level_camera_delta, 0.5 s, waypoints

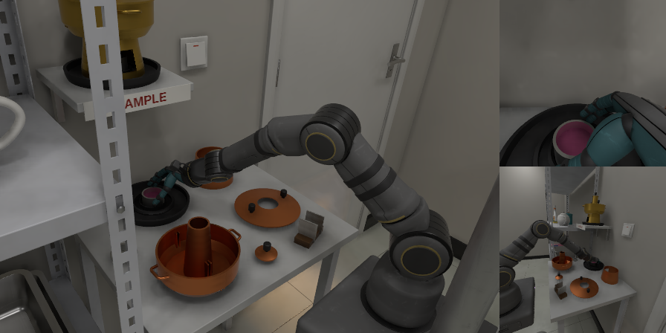R -204 587 873, -66 72 -20, -31 -2 95, 70, tips 13 -2 104, 18 80 105, 3 81 105. Base. Camera 1427, 4 49 87, 100 -7 0

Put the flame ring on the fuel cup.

R519462506500500500501t500500500i500500500m500500500 B500500500
